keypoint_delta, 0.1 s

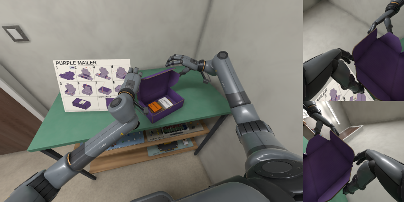R 129 335 597, -69 62 37, -66 -75 3, 85, tips 17 -4 124, 28 97 125, 6 97 125, -17 98 121. L -78 336 464, -9 62 78, -24 75 -62, 86, tips 17 4 124, 28 -97 125, 6 -98 124, -17 -98 121. Base. Head -15 45. Camera 538, 0 71 71, 100 0 0

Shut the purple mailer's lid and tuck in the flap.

R491501483503504500497497500t500499500i500500500m500500500r500500500 L519501501499504498501497503t500500500i500500500r500501499 B500500500 E501500
